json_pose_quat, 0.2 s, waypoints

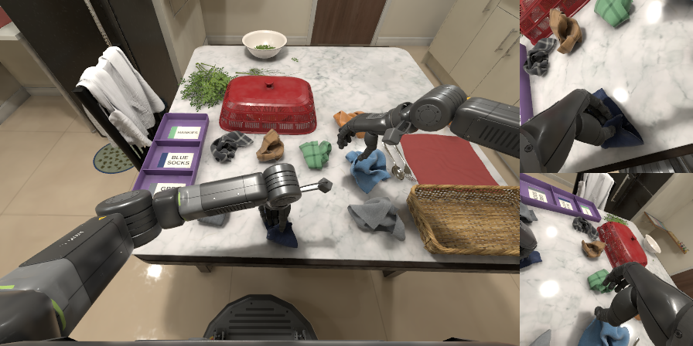R 502 -254 179, 0 1 -100, 77 64 1, 44, tips 15 18 124, 21 76 125, 4 77 125, -12 77 122, -27 79 109. L 352 -60 34, -42 -6 -91, -90 -12 42, 11, tips 16 -33 125, 20 -59 125, 4 -59 125, -12 -59 122, -28 -60 109. Base. Head 0 52. Camera 78 -2 644, 60 0 -80, 0 -100 0
{"right": {"position": [0.502, -0.254, 0.179], "rotation": [0.000, -0.424, -0.906, -0.003], "gripper": 0.044, "thumb": [0.015, 0.018, 0.124], "index": [0.021, 0.076, 0.125], "middle": [0.004, 0.077, 0.125], "ring": [-0.012, 0.077, 0.122], "little": [-0.027, 0.079, 0.109]}, "left": {"position": [0.352, -0.060, 0.034], "rotation": [0.164, 0.736, -0.641, -0.142], "gripper": 0.011, "thumb": [0.016, -0.033, 0.125], "index": [0.020, -0.059, 0.125], "middle": [0.004, -0.059, 0.125], "ring": [-0.012, -0.059, 0.122], "little": [-0.028, -0.060, 0.109]}, "base": [0.000, 0.000, 0.000], "head": [0.001, 0.906]}

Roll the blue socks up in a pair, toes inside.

{"right": {"ring": [-0.012, 0.076, 0.122], "little": [-0.027, 0.078, 0.109]}, "left": {"position": [0.353, -0.060, 0.033], "rotation": [0.100, 0.748, -0.650, -0.090], "gripper": 0.016, "thumb": [0.015, -0.030, 0.125], "index": [0.020, -0.062, 0.125], "middle": [0.004, -0.062, 0.125], "ring": [-0.012, -0.062, 0.122], "little": [-0.028, -0.065, 0.109]}, "head": [-0.001, 0.904]}
